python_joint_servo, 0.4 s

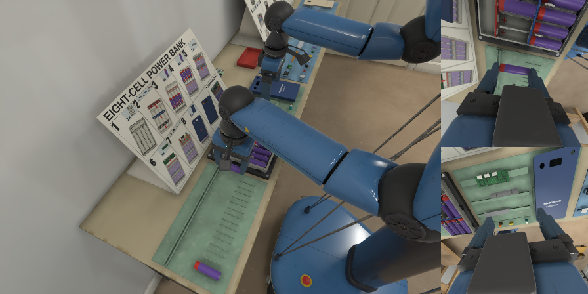R joints 0 -3 100 0 -98 0, 421 -217 104, 0 0 -100, 0 -100 0, 94. L joints -21 0 92 -2 -87 -70, 431 92 72, 9 0 -100, -100 1 -9, 64. Torso joints 845. Base. Camera 270 422 626, 30 -53 -79, -91 -42 -7
right.servo_j([0.002, -0.044, 1.747, -0.001, -1.703, -0.002])
right.gripper.move(0.094)
left.servo_j([-0.360, -0.004, 1.601, -0.035, -1.517, -1.218])
left.gripper.move(0.064)
torso.move(0.845)
base.move(0.000, 0.000, 0.000)

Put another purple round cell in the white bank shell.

right.servo_j([0.002, -0.045, 1.748, -0.001, -1.703, -0.002])
left.servo_j([-0.517, 0.106, 1.459, -0.056, -1.466, -1.058])
left.gripper.move(0.054)
